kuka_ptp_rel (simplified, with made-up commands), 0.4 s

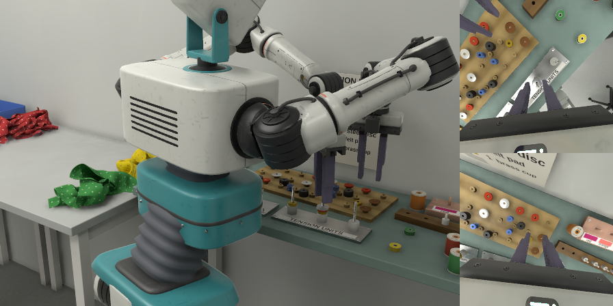R joints 116 25 -119 89 -66 74 -152, 495 -126 84, 0 0 -100, 45 -89 0, 33. L joints 116 -10 -105 94 -67 70 -110, 318 -123 77, 4 -2 -100, -46 -89 0, 33. Torso joints 317. Base. Camera -616 -873 585, 62 72 -33, 76 -65 0

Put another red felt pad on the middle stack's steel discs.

R: PTP_REL {A1 -3.54, A2 -10.14, A3 2.74, A4 -6.99, A5 0.47, A6 0.06, A7 4.10}
L: PTP_REL {A1 1.84, A2 11.65, A3 1.46, A4 8.16, A5 0.67, A6 2.97, A7 -3.03}
